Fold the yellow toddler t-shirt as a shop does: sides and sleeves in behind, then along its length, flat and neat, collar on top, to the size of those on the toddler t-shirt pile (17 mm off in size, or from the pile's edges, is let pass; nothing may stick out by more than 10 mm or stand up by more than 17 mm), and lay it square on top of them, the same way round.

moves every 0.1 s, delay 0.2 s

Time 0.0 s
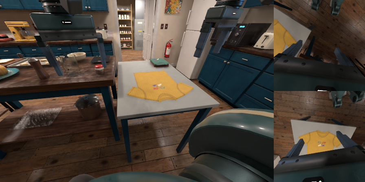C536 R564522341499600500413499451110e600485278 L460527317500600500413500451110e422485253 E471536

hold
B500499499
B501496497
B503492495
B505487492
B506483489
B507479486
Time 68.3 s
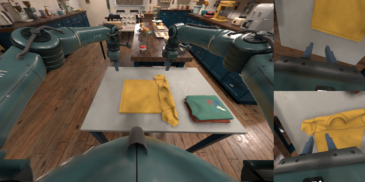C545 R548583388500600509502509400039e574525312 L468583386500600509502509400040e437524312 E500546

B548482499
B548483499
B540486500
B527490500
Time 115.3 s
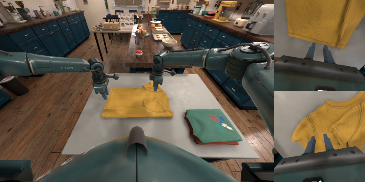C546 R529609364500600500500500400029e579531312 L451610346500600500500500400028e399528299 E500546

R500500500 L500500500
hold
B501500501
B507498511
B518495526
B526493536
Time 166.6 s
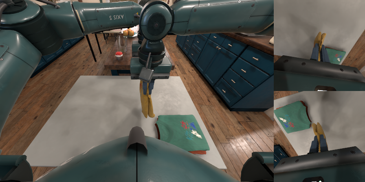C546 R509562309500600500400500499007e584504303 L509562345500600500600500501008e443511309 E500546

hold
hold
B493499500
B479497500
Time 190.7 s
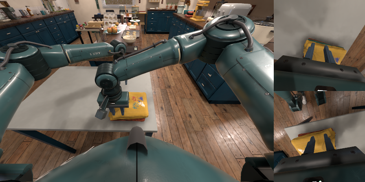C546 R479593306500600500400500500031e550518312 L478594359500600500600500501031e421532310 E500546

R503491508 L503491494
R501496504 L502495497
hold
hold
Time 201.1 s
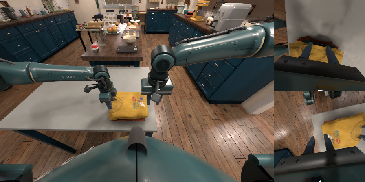C546 R518585314500600500400500499031e590512303 L462611331500600500499500600047e398534298 E500546

hold
L500502501500500500497
L500502501500500500493
L500502501
L500502501499501500497
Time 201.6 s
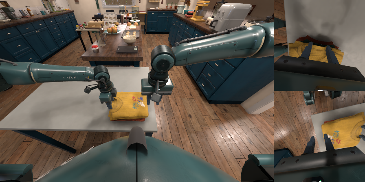C546 R518585314500600500400500499031e590513304 L462611332500600501499499600044e398535299 E500546

hold
L500502501499500500496
hold
L500502501500500500496
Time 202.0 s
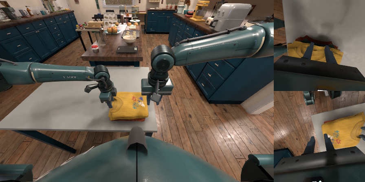C546 R518585314500600500400500499031e590512304 L462611332500600500500500600037e398535299 E500546

hold
L500502501499500500496
L500501502
hold
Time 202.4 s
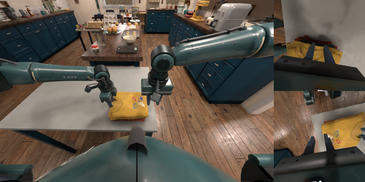C546 R518585314500600500400500499031e590512304 L462611333500600501500499600029e398535299 E500546

L500502501
hold
hold
L500499501
L500496500500500500503e502494501
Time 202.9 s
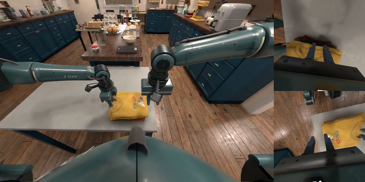C546 R518584314500600500400500499031e590513304 L462611334500600500500500600025e398535299 E500546

L500494498
L500494494
L500496491
L501498489
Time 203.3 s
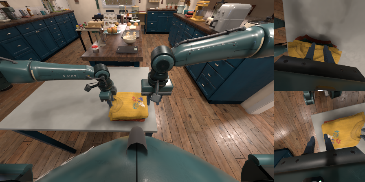C546 R518585314500600500400500499031e590513304 L462610333500600500500500600028e398534299 E500546

L501503491
L500507494
L500508497
L500506499
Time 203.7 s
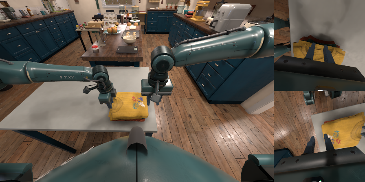C546 R518585314500600500400500499031e590513304 L462610329500600500500500600028e397533298 E500546

L500504500500500500503
L500502500500500500503
L500502499500500501497
hold
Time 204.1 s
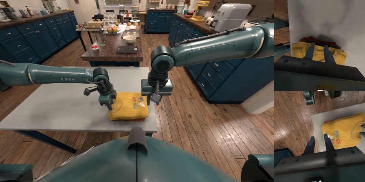C546 R518585314500600500400500499031e590513304 L462612329500600500499500600031e397534298 E500546

L500501500500500500500
hold
hold
L500503500
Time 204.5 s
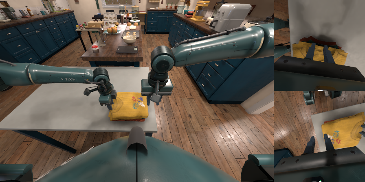C546 R518585314500600500400500499031e590513304 L462612328500600500500500600028e397534298 E500546

L500504500500500500497
L500503501500500500508
L500503503500500500497
L500503503
L499503503501500500497
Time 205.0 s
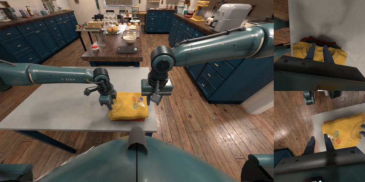C546 R518585314500600500400500499031e590513304 L462612329500600500500500600026e397535298 E500546

L499503503
L499503504501499500497
hold
L500503504500500501496
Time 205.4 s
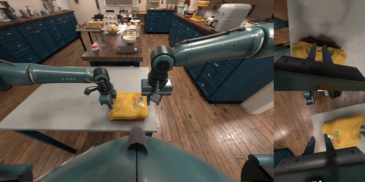C546 R518585314500600500400500499031e590513304 L462612329500600500500500600020e397535298 E500546

L500503504
L499503504
hold
hold
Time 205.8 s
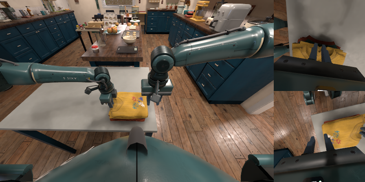C546 R518585314500600500400500499031e590513304 L462612330500600499500501600014e398535299 E500546

hold
L499501501
L499498501
L500494501
L500491501501500500508
L500489500
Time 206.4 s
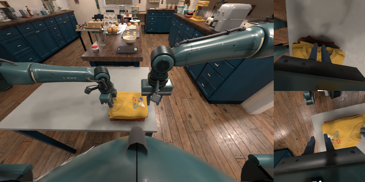C546 R518585314500600500400500499031e590513304 L462612331500600499500501600014e398534299 E500546

L500489500500500500515
L501489501
L501489502500500500514
L502490502
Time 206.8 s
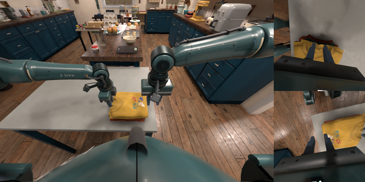C546 R518585314500600500400500499031e590513304 L462607331500600500500500600030e397533298 E500546

L502490502500500500507
L502492502
L501494501
hold
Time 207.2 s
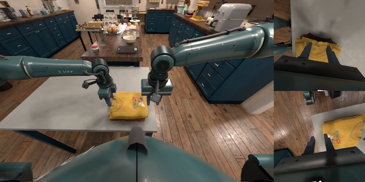C546 R518585314500600500400500499031e590513304 L463603331500600500500500600050e398531298 E500546

hold
hold
L502500500500500500507
L505501500500500500522
